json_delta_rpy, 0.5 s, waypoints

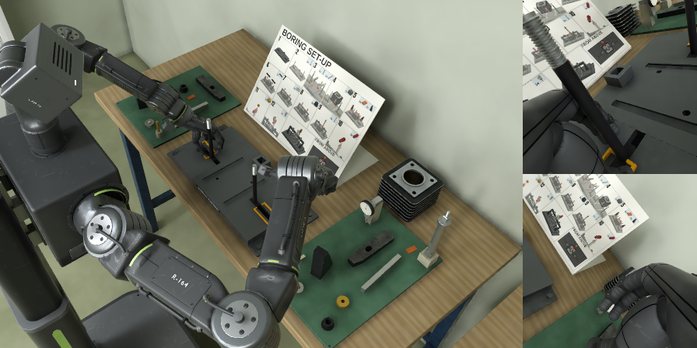R 469 -301 260, 0 0 -100, 94 34 0, 26, tips 13 20 105, 20 59 105, 5 59 105, -9 33 55, -18 33 50. L 467 122 44, -6 -31 -95, -87 49 -10, 31, tips 13 -17 104, 20 -62 105, 6 -61 106, -8 -33 54, -18 -33 48. Base. Camera -51 -797 1162, 40 52 -76, 79 -61 0

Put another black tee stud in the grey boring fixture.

{"right": {"position": {"x": 0.2, "y": 0.3, "z": -0.1}, "thumb": {"thumb_x": 0.2, "thumb_y": 0.2, "thumb_z": 0.0}, "middle": {"middle_x": 0.0, "middle_y": -0.5, "middle_z": -0.1}, "ring": {"ring_x": 0.0, "ring_y": -0.1, "ring_z": -0.1}, "little": {"little_x": 0.3, "little_y": -0.8, "little_z": -0.4}}, "left": {"position": {"x": 0.2, "y": 14.2, "z": 0.6}, "rotation": {"roll": 0.1, "pitch": 0.0, "yaw": 0.1}, "grip": 0.40, "thumb": {"thumb_x": 0.1, "thumb_y": 0.1, "thumb_z": 0.0}, "index": {"index_x": 0.1, "index_y": 0.2, "index_z": 0.0}, "middle": {"middle_x": 0.0, "middle_y": 0.3, "middle_z": 0.0}, "ring": {"ring_x": -0.2, "ring_y": -0.1, "ring_z": 0.4}, "little": {"little_x": 0.1, "little_y": 0.1, "little_z": 1.4}}, "base": {"forward": 0.0, "left": 0.1, "turn_left": 0.0}}
